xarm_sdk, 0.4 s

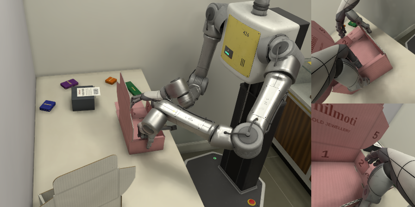R 511 -111 59, 23 -6 -97, 64 -74 20, 104, tips 8 -21 127, 25 125 128, 7 124 129, -12 124 125. L 574 74 44, 2 1 -100, 18 98 2, 1, tips 16 -36 134, 18 -58 132, 7 -49 64, -11 -47 60. Base. Camera 1066 1034 1037, -39 -72 -58, -90 43 7
right.set_servo_cartesian([510.9, -111.2, 58.6, 168.5, -7.8, 42.4])
right.set_gripper_position(850)
right.move_thumb(7.5, -21.2, 126.6)
right.move_index(24.6, 124.6, 128.0)
right.move_middle(6.9, 123.9, 128.5)
right.move_ring(-11.8, 123.8, 124.9)
left.set_servo_cartesian([573.6, 74.2, 44.2, 179.1, 1.0, 169.8])
left.set_gripper_position(10)
left.move_thumb(16.1, -35.9, 134.1)
left.move_index(18.1, -57.8, 132.3)
left.move_middle(7.3, -49.0, 63.5)
left.move_ring(-11.1, -46.7, 60.1)
base.move(0.0, 0.0, 0.0)

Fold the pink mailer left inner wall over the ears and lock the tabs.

right.set_servo_cartesian([512.5, -110.1, 55.0, 169.5, -7.5, 42.3])
right.move_thumb(7.4, -20.8, 126.3)
right.move_index(23.6, 115.6, 130.9)
right.move_middle(6.2, 123.7, 128.6)
right.move_ring(-11.7, 123.9, 124.8)
left.set_servo_cartesian([572.7, 79.0, 24.4, 180.0, -0.2, 170.1])
left.set_gripper_position(0)
left.move_thumb(17.2, -48.0, 130.1)
left.move_index(18.2, -56.2, 131.9)
left.move_middle(7.1, -48.8, 67.7)
left.move_ring(-11.0, -46.7, 60.0)
